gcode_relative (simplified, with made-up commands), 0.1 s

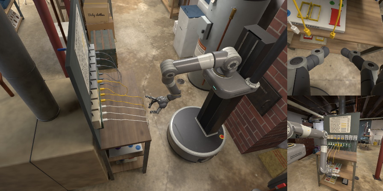R 483 -174 580, 70 -13 -70, -5 -99 13, 27, tips 0 -26 176, 30 125 157, 0 24 178, -30 124 157. Base. Camera 893 679 1919, -23 -59 -77, -95 32 3

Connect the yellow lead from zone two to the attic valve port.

G91 G1 X0.0 Y0.1 Z-5.9 A1.0 B0.1 C-1.9 S27.0
